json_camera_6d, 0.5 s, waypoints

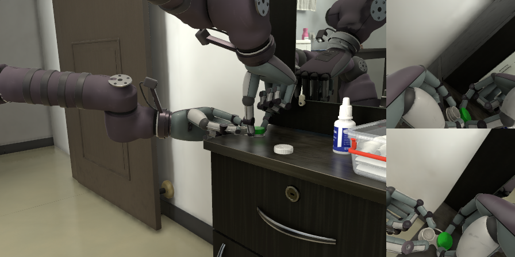R 125 -3 686, -5 95 31, 70 -19 69, 11, tips 16 22 140, 15 61 141, 7 36 67, -9 34 58, -22 35 53. L 93 -2 712, 79 22 -57, -61 19 -77, 10, tips 15 -23 140, 14 -60 141, 7 -35 77, -9 -33 68, -22 -33 61. Camera 789, -4 -98 -21
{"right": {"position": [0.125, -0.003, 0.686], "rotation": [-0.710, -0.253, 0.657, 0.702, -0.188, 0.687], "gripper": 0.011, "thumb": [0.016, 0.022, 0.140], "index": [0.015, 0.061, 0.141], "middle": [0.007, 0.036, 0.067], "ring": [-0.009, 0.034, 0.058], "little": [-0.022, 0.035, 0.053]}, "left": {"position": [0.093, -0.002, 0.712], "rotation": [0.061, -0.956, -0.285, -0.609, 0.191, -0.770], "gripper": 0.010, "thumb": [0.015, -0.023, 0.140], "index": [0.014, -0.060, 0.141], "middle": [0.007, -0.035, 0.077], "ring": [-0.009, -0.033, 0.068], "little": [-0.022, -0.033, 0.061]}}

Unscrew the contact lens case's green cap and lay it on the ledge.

{"right": {"position": [0.126, -0.004, 0.686], "rotation": [-0.928, -0.175, 0.328, 0.362, -0.222, 0.905], "gripper": 0.000, "thumb": [0.016, 0.035, 0.137], "index": [0.016, 0.048, 0.137], "middle": [0.007, 0.038, 0.065], "ring": [-0.009, 0.036, 0.058], "little": [-0.023, 0.036, 0.052]}, "left": {"position": [0.093, -0.002, 0.712], "rotation": [0.061, -0.956, -0.285, -0.609, 0.191, -0.770], "gripper": 0.007, "thumb": [0.015, -0.025, 0.140], "index": [0.015, -0.058, 0.140], "middle": [0.007, -0.035, 0.077], "ring": [-0.009, -0.033, 0.067], "little": [-0.022, -0.033, 0.061]}}
